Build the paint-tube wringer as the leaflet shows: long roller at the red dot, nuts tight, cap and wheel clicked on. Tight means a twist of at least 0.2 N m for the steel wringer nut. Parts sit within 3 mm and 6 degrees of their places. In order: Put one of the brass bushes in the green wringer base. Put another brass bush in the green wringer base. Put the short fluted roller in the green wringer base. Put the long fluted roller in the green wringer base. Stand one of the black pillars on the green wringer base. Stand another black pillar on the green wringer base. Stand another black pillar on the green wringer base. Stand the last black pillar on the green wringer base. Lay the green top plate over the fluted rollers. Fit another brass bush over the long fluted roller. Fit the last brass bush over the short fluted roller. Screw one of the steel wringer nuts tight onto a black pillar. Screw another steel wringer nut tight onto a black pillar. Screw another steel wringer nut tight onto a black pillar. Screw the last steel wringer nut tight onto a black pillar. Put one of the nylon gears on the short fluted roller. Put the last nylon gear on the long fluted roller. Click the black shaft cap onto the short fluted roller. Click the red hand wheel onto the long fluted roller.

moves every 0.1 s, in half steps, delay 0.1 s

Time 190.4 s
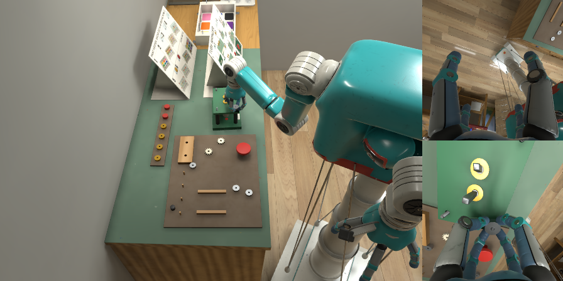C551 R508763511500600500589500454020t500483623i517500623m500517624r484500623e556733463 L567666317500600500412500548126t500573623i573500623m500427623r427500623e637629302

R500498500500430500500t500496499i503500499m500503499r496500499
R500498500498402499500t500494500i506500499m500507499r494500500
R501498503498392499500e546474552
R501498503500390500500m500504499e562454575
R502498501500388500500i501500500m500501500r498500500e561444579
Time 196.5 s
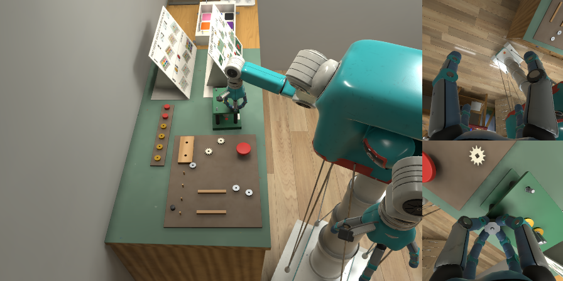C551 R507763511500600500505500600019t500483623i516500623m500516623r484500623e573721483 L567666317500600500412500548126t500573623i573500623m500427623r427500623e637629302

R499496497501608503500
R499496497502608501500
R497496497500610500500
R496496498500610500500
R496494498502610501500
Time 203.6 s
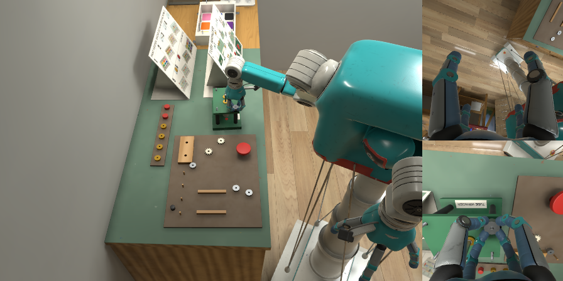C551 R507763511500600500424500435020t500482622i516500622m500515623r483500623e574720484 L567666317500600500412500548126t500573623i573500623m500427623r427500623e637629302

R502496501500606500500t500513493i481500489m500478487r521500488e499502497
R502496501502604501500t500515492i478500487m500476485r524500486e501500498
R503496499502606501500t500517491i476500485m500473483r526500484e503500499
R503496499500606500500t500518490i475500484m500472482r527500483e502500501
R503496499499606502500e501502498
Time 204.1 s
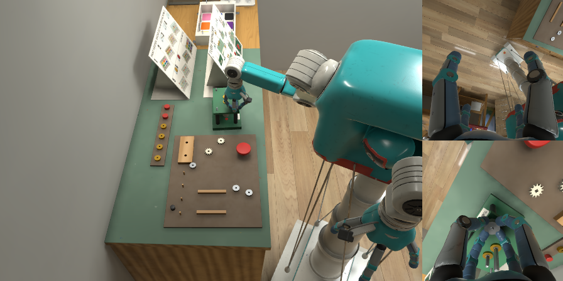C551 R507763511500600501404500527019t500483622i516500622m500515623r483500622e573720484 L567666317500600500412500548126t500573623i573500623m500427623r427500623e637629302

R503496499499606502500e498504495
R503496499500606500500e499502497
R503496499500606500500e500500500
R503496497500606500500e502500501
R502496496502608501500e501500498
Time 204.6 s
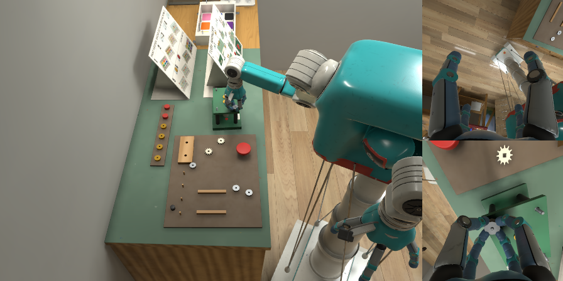C551 R507763511500600500468500595019t500483622i516500622m500515623r483500622e573721483 L567666317500600500412500548126t500573623i573500623m500427623r427500623e637629302

R502496496500606500500e502498501
R502496496499608502500e499502497
R502496496499606502500e498504495
R502496496500608500500e497504497
R502496496500602500500e497504497
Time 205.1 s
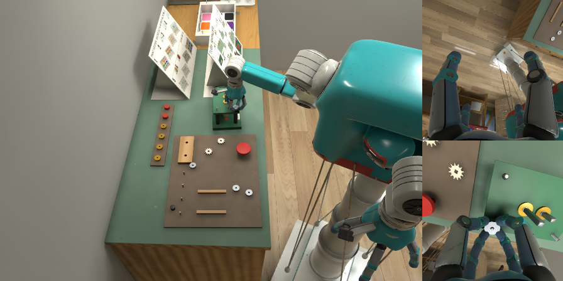C551 R507763511500600500559500580019t500483622i516500622m500516623r483500622e573721483 L567666317500600500412500548126t500573623i573500623m500427623r427500623e637629302

R501496498500566500500i475500485m500471481
R501496498500526500500
hold
hold
R499496497500534500500
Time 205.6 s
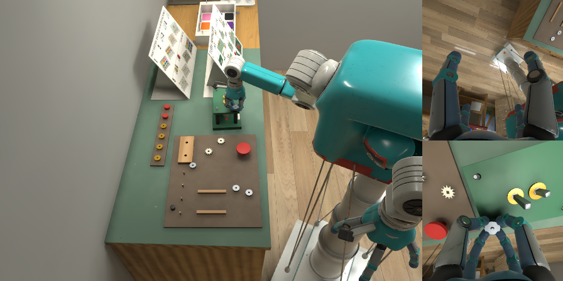C551 R507763511501600500585500553020t500483622i517500623m500516623r483500622e572722482 L567666317500600500412500548126t500573623i573500623m500427623r427500623e637629302

R499496497502560501500
R499496497499548502500
Rt500520489i472500483m501475483r523500485
hold
R495496502502502501500i471500482m502475483r522500486
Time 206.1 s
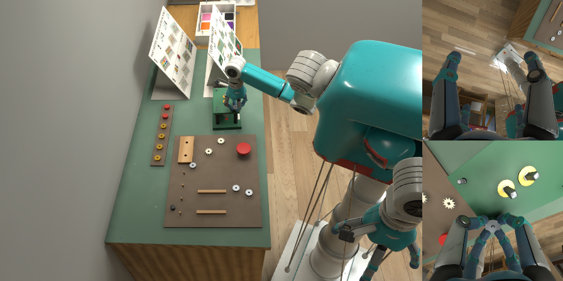C551 R508763510501600499596500527019t500481623i519500624m500514622r486500622e571724479 L567666317500600500412500548126t500573623i573500623m500427623r427500623e637629302

Rm502475483
Rm502475483r522499486
Rt500516492i477499487m502480488r517499490
Rt500505498i491500497m501493497r506500497
Rt500499500i501500500m500501500r499500500
Rt500498500i502500500m500501500r498500500
R497498501t500496500i504500500m500502500r498500500
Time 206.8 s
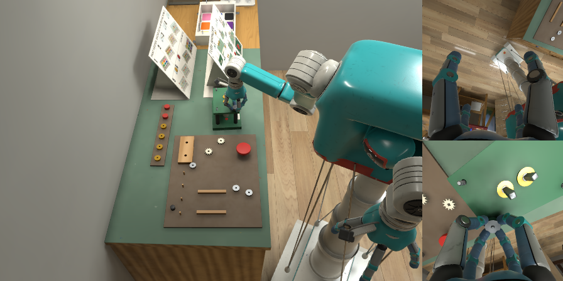C551 R508763510500600500597500526021t500481623i519500624m500515623r484500622e570725479 L567666317500600500412500548126t500573623i573500623m500427623r427500623e637629302

Rt500495500i504500500m500502499r497500500
Ri505500500m500509499r492500500
Rm500510499
Ri502500499m500508500
Rm500503500
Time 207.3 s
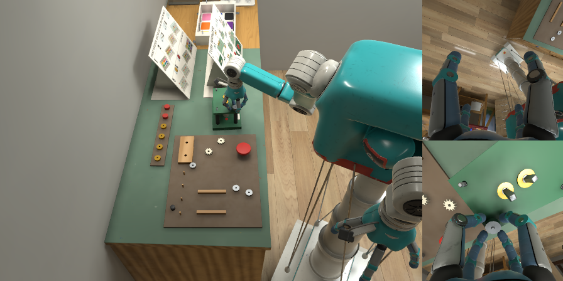C551 R507763511500600500597500526033t500475623i524500624m500521623r478500623e570725479 L567666317500600500412500548126t500573623i573500623m500427623r427500623e637629302

hold
Rm500499500
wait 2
R500484500t500501500i497500500m500498500r502500500
R500470500t500505499i492500498m500493498r507500498e502490514
R497460497500492500500t500501500i498500500m500499500r502500500e507480528
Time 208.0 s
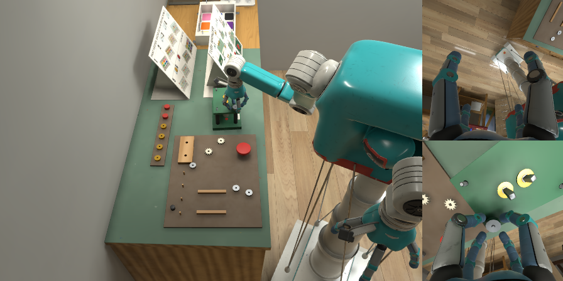C551 R507761510500600500597500526036t500475623i524500623m500525623r475500623e570724479 L567666317500600500412500548126t500573623i573500623m500427623r427500623e637629302

R492458490500482500500t500499501i502500501m500501501r499500501e507472536
R481464474500474500500t500497501e505468542
R474474461498466499500e501466545
R470486451498462499500i502500500e492472536
R470490446500462500500r499500500e484486521
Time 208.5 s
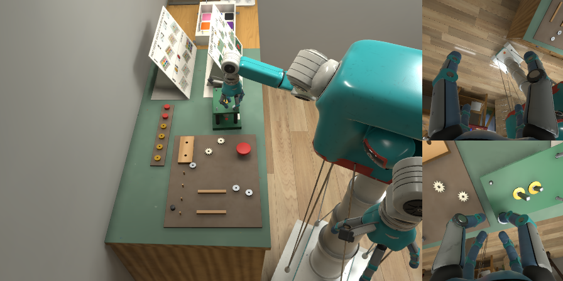C551 R503753504500600500589499547036t500475623i524500623m500525623r476500623e571717488 L567666317500600500412500548126t500573623i573500623m500427623r427500623e637629302

R471494445500462500500e481492513
R471498443498462499500e479486521
R474500442498462499500e478486519
R477502441500462500500
R479502440499462502500e475498506
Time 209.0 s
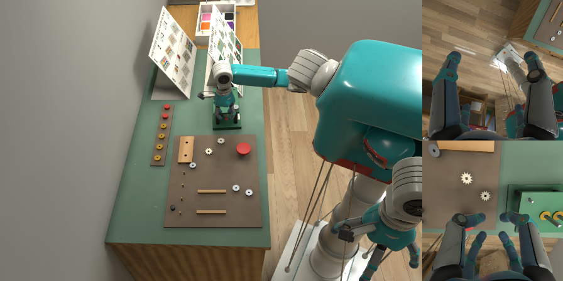C551 R495752489501600501567499574037t500475623i525500623m500525623r475500623e566713494 L567666317500600500412500548126t500573623i573500623m500427623r427500623e637629302

R482504439497462501500e475486517
R487506439498462499500e474488514
R491508439500462500500e472498503
R494508438500462500500
R498508437500462500500
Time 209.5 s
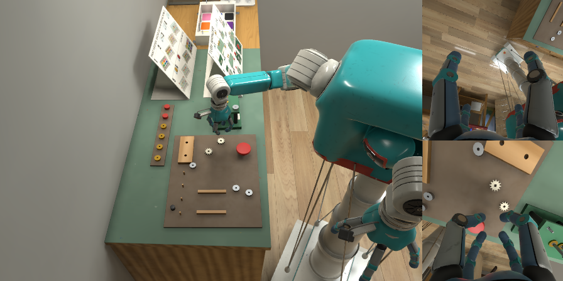C551 R491754473500600500540500592037t500475623i525500623m500525623r475500623e559712496 L567666317500600500412500548126t500573623i573500623m500427623r427500623e637629302

R501510436500462500500
R503512437498462499500
R506512439498462499500
R509512438500462500500
R513514438500462500500
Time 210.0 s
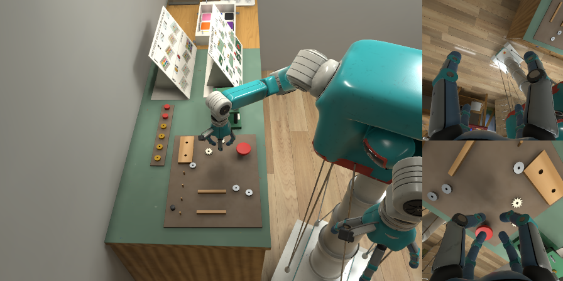C551 R492758455500600500502500600037t500475623i525500623m500525623r475500623e552714494 L567666317500600500412500548126t500573623i573500623m500427623r427500623e637629302

R517516440500462500500
R521518439498462499500
R523520440498462499500
R525520441500462500500
R526522444500462500500e479506488
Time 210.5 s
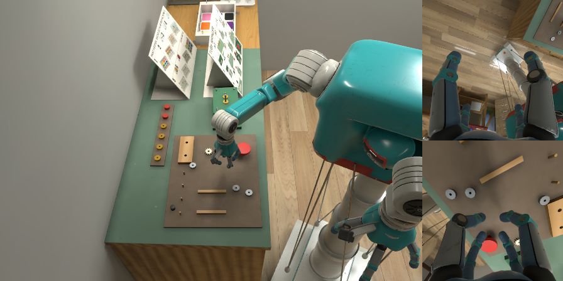C551 R497763438500600501466500594037t500475623i525500623m500525623r475500623e547717491 L567666317500600500412500548126t500573623i573500623m500427623r427500623e637629302

R527526446498462499500e479506488
R529530452498464499500e482508487
R525532461500468500500
R518532475500472500500
R509528486498482499500
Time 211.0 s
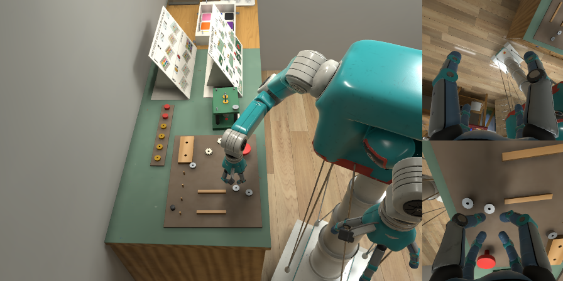C551 R503770426500600501440499580037t500475623i525500623m500525623r475500623e542719487 L567666317500600500412500548126t500573623i573500623m500427623r427500623e637629302

R503522497
hold
R502502501500500500500
hold
hold
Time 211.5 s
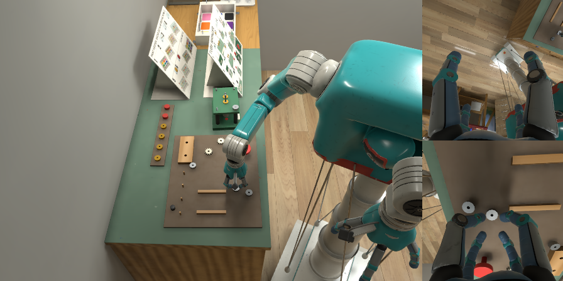C551 R504775424500600500434500575037t500475623i525500623m500525623r475500623e542719486 L567666317500600500412500548126t500573623i573500623m500427623r427500623e637629302

hold
R502508501
R503520499
R503532499
R503538499
R504534502
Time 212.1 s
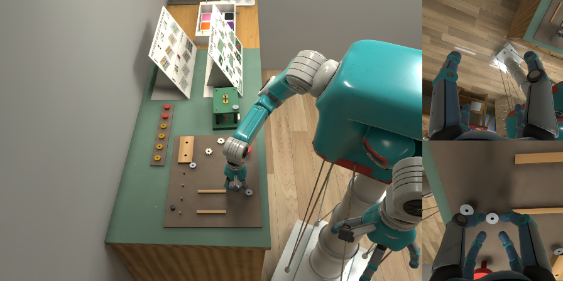C551 R505780424500600500434500575037t500475623i525500623m500525623r475500623e543720485 L567666317500600500412500548126t500573623i573500623m500427623r427500623e637629302

R501526503
R502516501
R500508500
hold
hold
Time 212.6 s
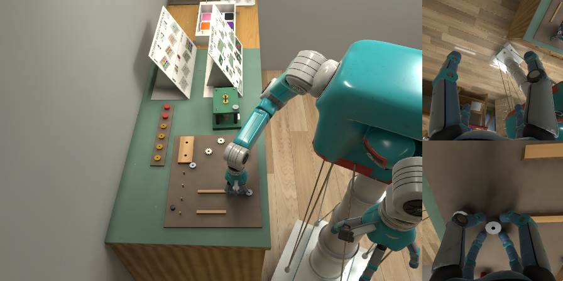C551 R505786424500600500434500575037t500475623i525500623m500525623r475500623e544722484 L567666317500600500412500548126t500573623i573500623m500427623r427500623e637629302

hold
R502498501t500506500i495500500m500495500r505500500
hold
Rt500506500i495500500m500495500r505500500
Rt500506500i494500500m500494500r505500500
Rt500506500i495500500m500495500r505500500
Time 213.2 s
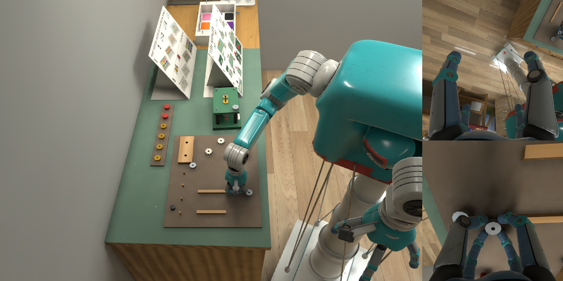C551 R505787424500600500434500575026t500481623i521500623m500520623r480500623e544722484 L567666317500600500412500548126t500573623i573500623m500427623r427500623e637629302

Rt500506500i494500500m500494500r505500500
Rt500500499i499500499m500499499r506500499
Rt500505497i493500497m500493497r506500497
Rt500512494i484500492m500483492r514500493
Rt500517491i477500487m500477487r521500488
R500494500t500514493i481500490m500481490r517500491
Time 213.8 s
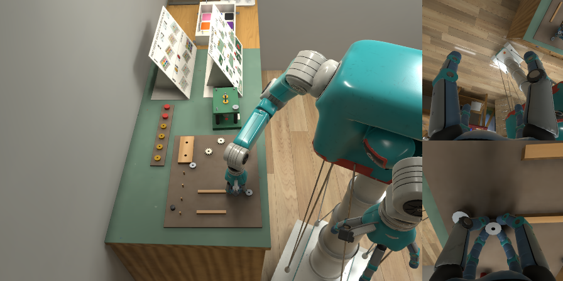C551 R505787424500600500434500575021t500484623i518500623m500518624r484500623e544722484 L567666317500600500412500548126t500573623i573500623m500427623r427500623e637629302

R500486500
R499476502500498500500i482500491
R499464506500492500500
R498458514500482500500
R496454529500472500500
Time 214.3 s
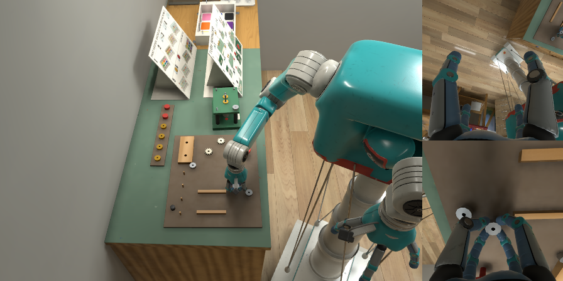C551 R505782424500600500432500573019t500484623i517500623m500517623r484500623e543720485 L567666317500600500412500548126t500573623i573500623m500427623r427500623e637629302

R492456541500466500500
R491460549500464500500
R489464552501462498500
R490466555501462498500
R489470557500464500500e489432548
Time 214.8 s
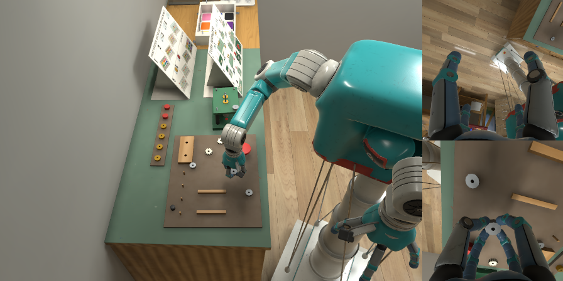C551 R503772435500600500413500549019t500484623i517500623m500517623r484500623e539709497 L567666317500600500412500548126t500573623i573500623m500427623r427500623e637629302

R489470557500464500500
R488470559500464500500
R488472559499464497500
R488474559501464498500
R488476559500462500500e512442527
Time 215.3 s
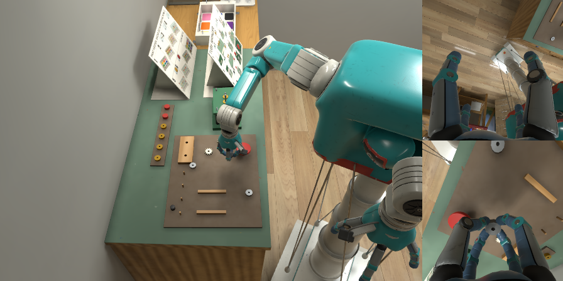C551 R500765449500600500402500521019t500484623i517500623m500517623r484500623e538690508 L567666317500600500412500548126t500573623i573500623m500427623r427500623e637629302

R488476559500462500500e528464520
R488476560500464500500e542482515
R489478561500464500500e548492511
R488480560500464500500e545498508
R488480560500462500500e542502504
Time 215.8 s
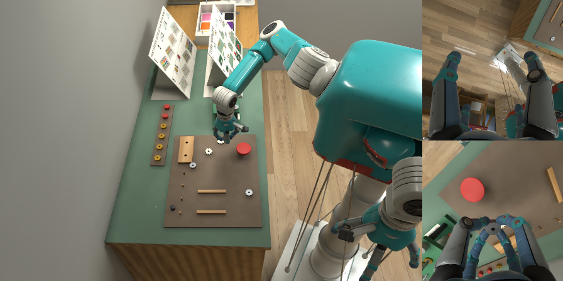C551 R496758466500600500401500483019t500484623i517500623m500517623r484500623e545681514 L567666317500600500412500548126t500573623i573500623m500427623r427500623e637629302

R488482560501462498500e539506502
R488482559501462498500e536512499
R488482559500464500500e532512497
R488484559500464500500e529514496
R488486559500462500500e523518493
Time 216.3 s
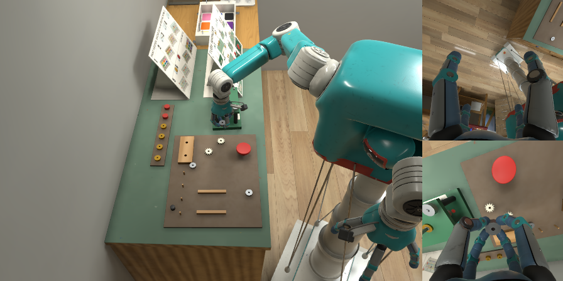C551 R493754482500600500413500451019t500484623i517500623m500517623r484500623e556683514 L567666317500600500412500548126t500573623i573500623m500427623r427500623e637629302

R487488556500462500500e517520492
R487490556500462500500e511512496
R489492557500462500500e506508496
R490492555502464501500e503510495
R490496550503464499500e498512495
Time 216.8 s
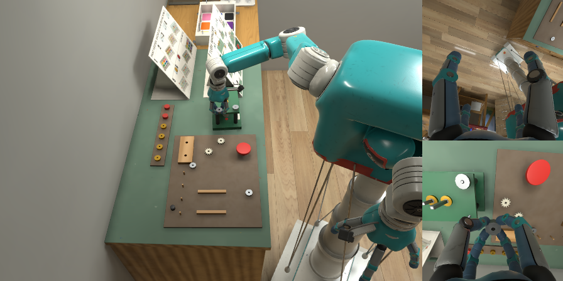C551 R490751496500600499432499427019t500484623i517500623m500517623r484500623e560686513 L567666317500600500412500548126t500573623i573500623m500427623r427500623e637629302

R491502549501462498500e496516494
R491510542500466500500e497520492
R495518531500470500500m501481490r517500491e497528488
R496520518500478500500e498530486
R498520508500488500500e498528486
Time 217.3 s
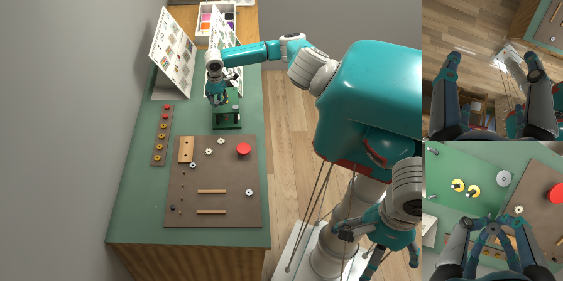C551 R487753509500600500462500408019t500484623i517500623m500517623r484500623e559691511 L567666317500600500412500548126t500573623i573500623m500427623r427500623e637629302

R499514502e501524487
Re501520489
R500500500
Re502516490
hold
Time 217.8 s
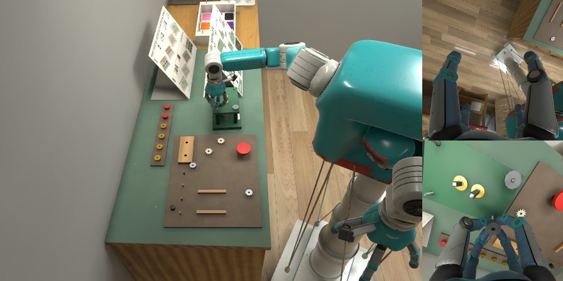C551 R487757510500600500467500406019t500484623i517500623m500517623r484500623e559697508 L567666317500600500412500548126t500573623i573500623m500427623r427500623e637629302

hold
hold
R501498503
R501502503
R501506503
R501510503
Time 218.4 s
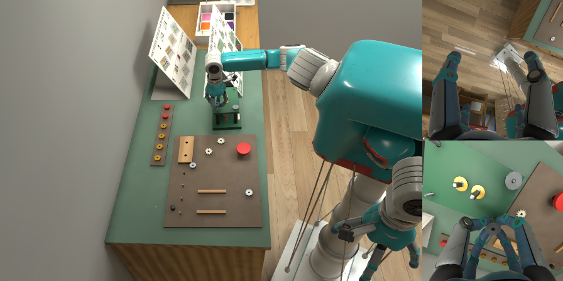C551 R487757510500600500466500406019t500484623i517500623m500517623r484500623e559698507 L567666317500600500412500548126t500573623i573500623m500427623r427500623e637629302

R501508503
R500506500
R500504500
R500502500
Rt500513494m501481490r518500490
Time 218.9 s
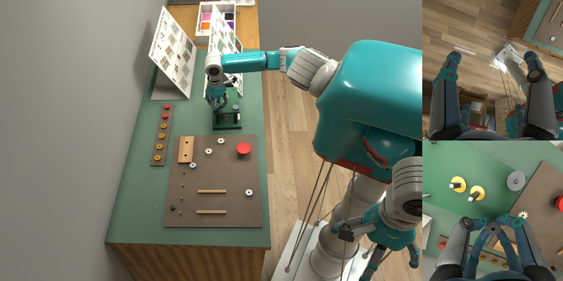C551 R487760510500600500466500406019t500484623i517500623m500517623r484500623e559699506 L567666317500600500412500548126t500573623i573500623m500427623r427500623e637629302

hold
Rm501481490
Rm501481489
R502500501m501481489
R502508501m501481490
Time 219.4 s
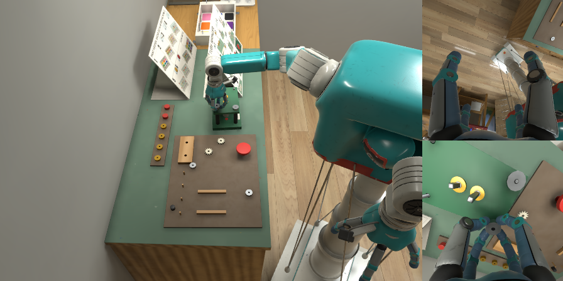C551 R487760510500600500466500406019t500484623i517500623m500517623r484500623e559699506 L567666317500600500412500548126t500573623i573500623m500427623r427500623e637629302

R500514500
R500512500m501481490
R502506501m501481490
Rm501481490
Rt500515492i480500489m501479488r520500488
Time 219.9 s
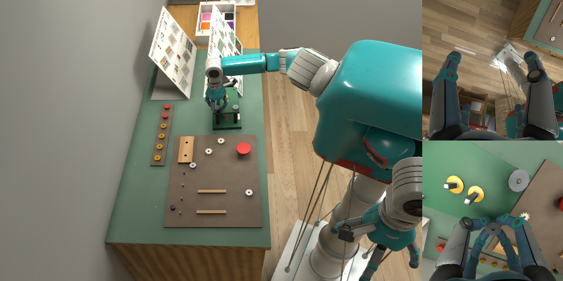C551 R487763510500600500466500406019t500484624i517500623m500517623r484500623e559700505 L567666317500600500412500548126t500573623i573500623m500427623r427500623e637629302

Rt500516491i478500487m501477487r522500487
Rt500518490i476500486m501475485r523500485
R502500501500504500500m501475485
R502500501500522500500m501475485
R502500501500548500500m501475485e501524483
R502500501500574500500m501475485r523500486
R500500500500594500500m502475485
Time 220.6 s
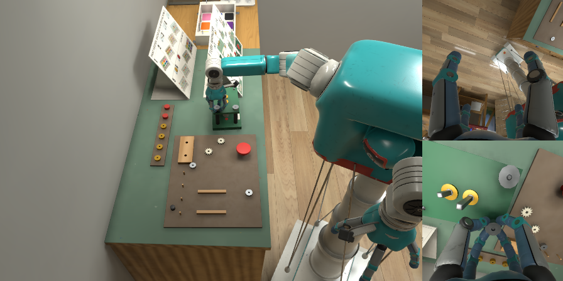C551 R487763510500600500445500416019t500485623i517500623m500517623r484500622e559703504 L567666317500600500412500548126t500573623i573500623m500427623r427500623e637629302

R501500498502604501500m502475485
R501500498501606503500m502475485
R499500497501606503500m502475485
R499500497500604500500m502475485e489540462
R496500498500604500500m502475485
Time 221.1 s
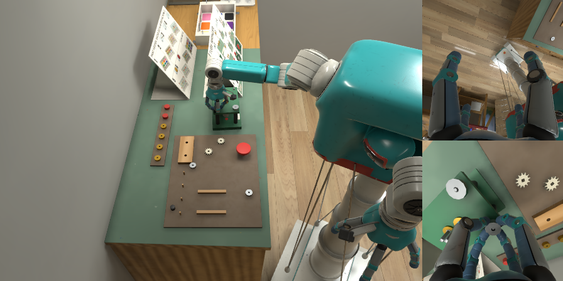C551 R487763510500600500400500496019t500485623i517500623m500517623r484500622e558711497 L568666317500600500412500548126t500573623i573500623m500427623r427500623e637629302

R496500498499606502500m502475485
R496500498501606503500m502475486
R496500498502606501500m502475486
R494498499502604501500m502475486
R494498499501604503500m502475485
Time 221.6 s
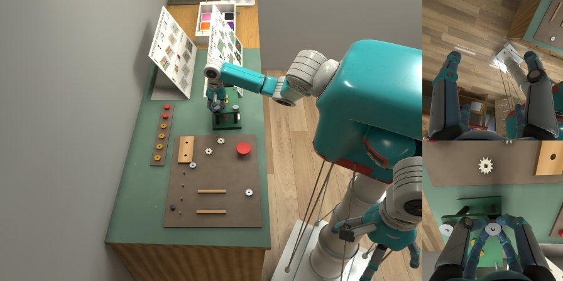C551 R488763510501600500440500580019t500485623i517500623m500517623r484500622e554721486 L568666317500600500412500548126t500573623i573500623m500427623r427500623e637629302

R494498499501604503500m502475486
R493498501501604503500m502475485
R493498501502606501500m502475485
R495498502502606501500m502475485
R495498502501606503500m502475485
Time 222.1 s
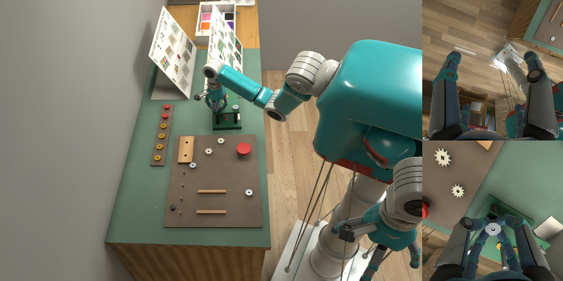C551 R487763510501600500532500595019t500485623i516500623m500517623r484500623e547728475 L568666317500600500412500548126t500573623i573500623m500427623r427500623e637629302

R494498504501604503500m502475485
R494498504502604501500m502475485
R494498504502604501500m502475485
R496498505502606501500m502475485
R496496505502606501500m502475485
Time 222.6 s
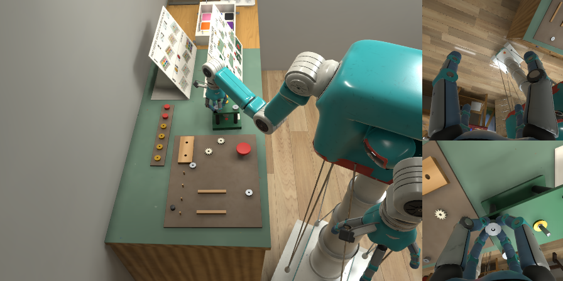C551 R487763510501600499593500537019t500485623i517500623m500517623r484500623e537731464 L568666317500600500412500548126t500573623i573500623m500427623r427500623e637629302

R496496505502606501500m502475485
R496496505504606502500m502475485
R497496507504606502500m502475485e421480442
R497496505502598501500m502475485e399464433
R498496504502562501500m502475485
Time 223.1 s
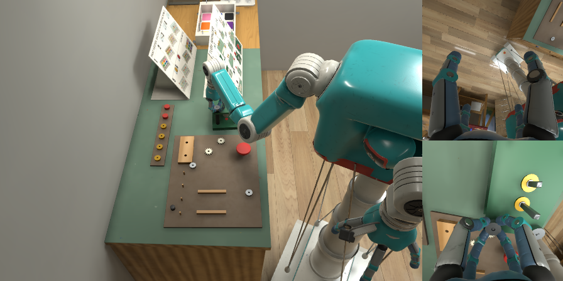C551 R487763510500600499578500437019t500485623i517500623m500517623r484500623e522729451 L568666317500600500412500548126t500573623i573500623m500427623r427500623e637629302

R498496504502524501500m502475485
Rm502475485
Rm502475485
Rt500513493i482500490m501480490r518500490e492496498
R498496504500496500500t500505498i493500497m501493497r506500497
